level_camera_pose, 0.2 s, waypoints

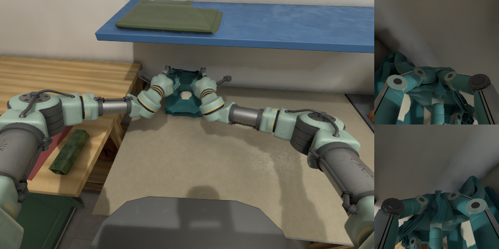R 57 431 649, -13 12 98, -1 99 -12, 6, tips 0 -12 145, 10 4 145, -9 4 145. L -65 429 659, 30 12 95, 1 -99 13, 4, tips 0 10 145, 8 -5 144, -10 -4 145. Base. Head 3 49. Camera 591, 0 75 66, 100 0 0
R514608412487512598499599488006t500500500i500500500m500500500 L484607415530512595501401513004t500500500i500500500m500500500 B500500500 E500500

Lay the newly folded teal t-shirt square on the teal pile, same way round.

R514609410487513598499599487000t500504498i491497495m508496496 L484609413529513595501401513000t500488493i485510490m519509488
